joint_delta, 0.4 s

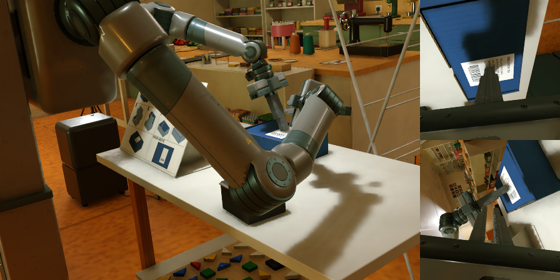R joints 23 31 -25 100 91 -50 -116, 648 -79 183, 38 89 -25, -49 -3 -87, 14. L joints 84 21 -109 77 95 -48 -33, 710 29 92, 12 -34 -93, 99 7 11, 0. Torso joints 775. Base. Camera -246 -1100 516, 49 82 -29, 84 -54 -10

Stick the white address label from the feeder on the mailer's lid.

R501501500503498500504500 L528516480565484508555500 T498
